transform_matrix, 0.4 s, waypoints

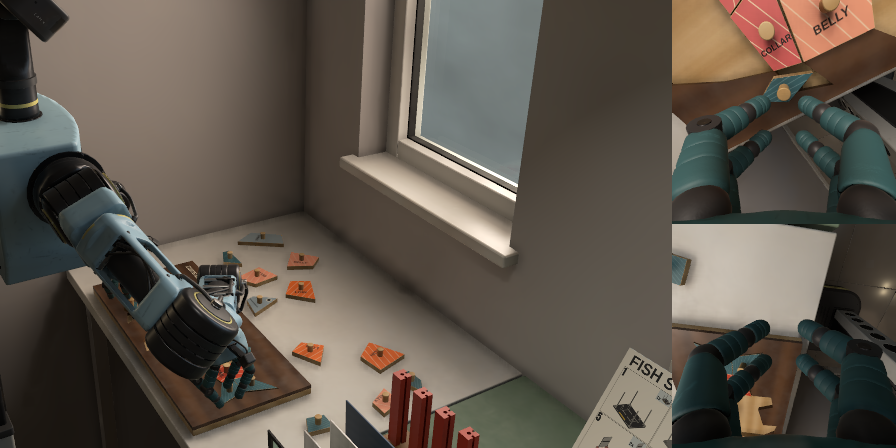R 275 -249 948, 0 0 -100, -99 -12 0, 23, tips 19 -20 131, 19 20 131, -19 20 131, -19 -20 131. L 269 259 899, 0 0 -100, -53 -85 0, 23, tips 19 20 131, 19 -19 131, -19 -20 131, -19 20 131. Base. Camera -232 -1337 1872, 50 74 -44, 84 -55 3
right matrix: 0.124 -0.992 0.003 0.275 -0.992 -0.124 0.003 -0.249 -0.003 -0.003 -1.000 0.948; gripper: 0.023; thumb: 0.019 -0.020 0.131; index: 0.019 0.020 0.131; middle: -0.019 0.020 0.131; ring: -0.019 -0.020 0.131
left matrix: 0.849 -0.528 0.000 0.269 -0.528 -0.849 0.002 0.259 -0.001 -0.002 -1.000 0.899; gripper: 0.023; thumb: 0.019 0.020 0.131; index: 0.019 -0.019 0.131; middle: -0.019 -0.020 0.131; ring: -0.019 0.020 0.131
base: 0.000 0.000 0.000

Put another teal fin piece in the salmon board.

right matrix: 0.124 -0.992 0.002 0.275 -0.992 -0.124 0.003 -0.249 -0.002 -0.003 -1.000 0.948
left matrix: 0.849 -0.528 0.000 0.269 -0.528 -0.849 0.003 0.260 -0.001 -0.002 -1.000 0.872; gripper: 0.017; thumb: 0.019 0.015 0.131; index: 0.019 -0.014 0.131; middle: -0.019 -0.015 0.131; ring: -0.019 0.015 0.131
